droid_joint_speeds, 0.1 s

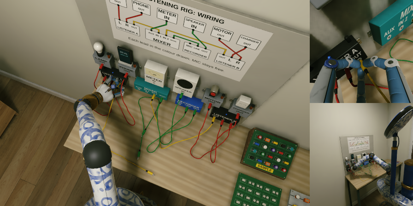R joints -30 44 16 88 86 -55 87, 668 279 112, 84 -24 -49, -55 -42 -72, 8, tips 0 -11 132, 11 6 133, -11 6 133. Torso joints 461. Base. Camera 199 -93 1282, 35 13 -93, 38 -92 1

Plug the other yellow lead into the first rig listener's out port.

[0.00, -0.01, 0.00, 0.01, 0.00, 0.00, 0.01, 1.00, 0.000, -0.010, -0.010, 0.020, 0.010, 0.000, -0.020, 0.000, 0.000, 0.000, 0.000, 0.000, 0.00]
